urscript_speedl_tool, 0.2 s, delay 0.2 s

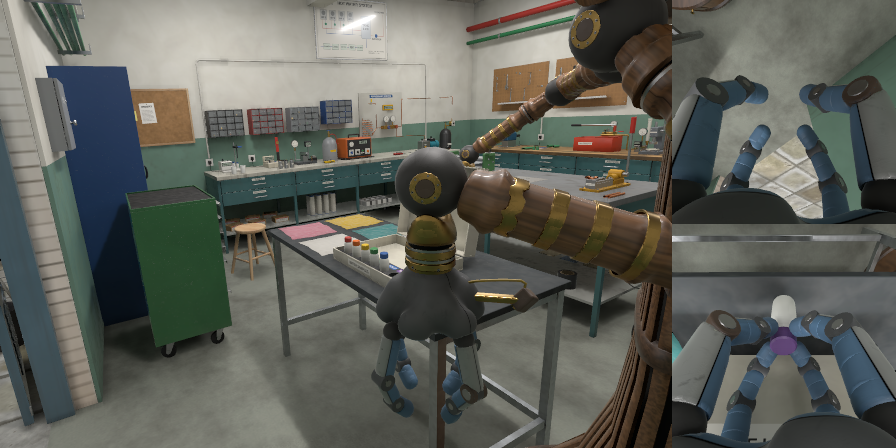R 525 460 1721, -15 99 -8, -27 -12 -96, 25, tips 0 -23 179, 22 0 179, 0 22 179, -23 0 178. L 105 360 458, 0 100 0, 48 0 -88, 56, tips 0 37 179, 38 0 179, 0 -38 179, -38 0 179. Base. Camera 590, -1 26 97, 100 5 0

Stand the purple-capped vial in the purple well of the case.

speedl(in_tool([0.188, 0.093, -0.060, 0.00, 0.00, 0.00]), a=5) # right
rq_move(241) # right
set_thumb([0.000, 0.000, 0.000]) # right
set_index([0.000, 0.000, 0.000]) # right
set_middle([0.000, 0.000, 0.000]) # right
set_ring([0.000, 0.000, 0.000]) # right
speedl(in_tool([0.000, 0.000, 0.000, 0.00, 0.00, 0.00]), a=5) # left
rq_move(182) # left
set_thumb([0.000, 0.000, 0.000]) # left
set_index([0.000, 0.000, 0.000]) # left
set_middle([0.000, 0.000, 0.000]) # left
set_ring([0.000, 0.000, 0.000]) # left
set_base([0.000, 0.000, 0.00])
